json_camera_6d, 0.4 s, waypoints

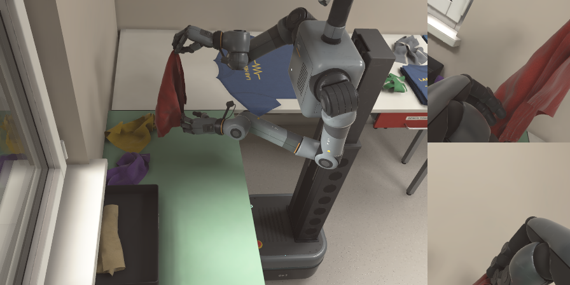R -128 -328 1488, -75 37 55, -64 -61 -47, 0, tips 14 41 123, 23 45 123, 6 54 125, -13 48 121. L -95 -106 1679, -51 -37 78, 86 -32 41, 32, tips 17 -23 123, 26 -71 125, 6 -71 124, -15 -71 121. Base. Camera 2133, 8 -69 -72
{"right": {"position": [-0.128, -0.328, 1.488], "rotation": [-0.164, 0.699, -0.696, -0.637, -0.614, -0.466], "gripper": 0.000, "thumb": [0.014, 0.041, 0.123], "index": [0.023, 0.045, 0.123], "middle": [0.006, 0.054, 0.125], "ring": [-0.013, 0.048, 0.121]}, "left": {"position": [-0.095, -0.106, 1.679], "rotation": [-0.096, -0.871, -0.483, 0.856, -0.320, 0.406], "gripper": 0.032, "thumb": [0.017, -0.023, 0.123], "index": [0.026, -0.071, 0.125], "middle": [0.006, -0.071, 0.124], "ring": [-0.015, -0.071, 0.121]}, "base": [0.000, 0.000, 0.000]}

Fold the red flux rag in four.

{"right": {"position": [-0.128, -0.328, 1.488], "rotation": [-0.164, 0.699, -0.696, -0.637, -0.614, -0.466], "gripper": 0.000, "thumb": [0.021, 0.072, 0.108], "index": [0.022, 0.031, 0.116], "middle": [0.006, 0.041, 0.119], "ring": [-0.013, 0.048, 0.121]}, "left": {"position": [-0.097, -0.109, 1.683], "rotation": [-0.096, -0.870, -0.483, 0.856, -0.320, 0.406], "gripper": 0.032, "thumb": [0.017, -0.022, 0.123], "index": [0.026, -0.071, 0.125], "middle": [0.006, -0.071, 0.124], "ring": [-0.015, -0.071, 0.121]}, "base": [0.000, 0.000, 0.000]}
